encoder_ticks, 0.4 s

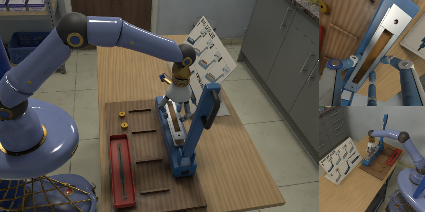R joints -21 39 2 74 -3 67 1, 572 202 113, 1 -2 -100, 92 38 0, 47, tips 0 -35 147, 24 16 145, -25 16 145. Torso joints 457. Base. Camera 619 -518 818, -11 72 -68, 97 21 7
1808,2487,2067,2894,2018,2811,2060,47,0,-35,147,24,16,145,-25,16,145,457,0,0,2048

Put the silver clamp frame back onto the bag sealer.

1799,2489,2061,2897,2009,2806,2071,32,0,-25,144,23,9,144,-23,9,144,457,0,0,2048
